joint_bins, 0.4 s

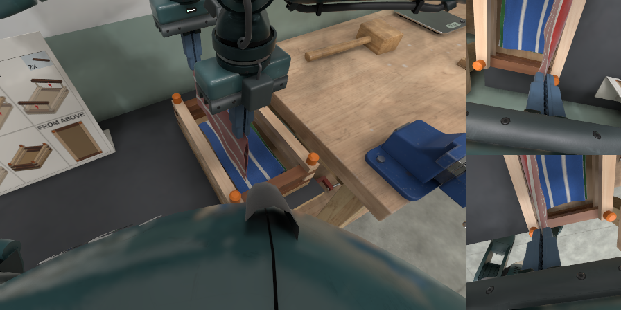R joints 107 12 -92 105 -74 87 57, 350 25 227, -1 -1 -100, 57 -82 0, 2. L joints 97 29 -87 81 96 -97 -93, 524 140 226, -1 0 -100, -58 82 0, 2. Torso joints 384. Base. Head 7 54. Camera 101 9 501, 58 7 -81, 12 -99 0

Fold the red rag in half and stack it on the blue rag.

112 128 113 133 108 113 130 0 111 132 123 136 114 144 132 0 128 128 128 128 128 128
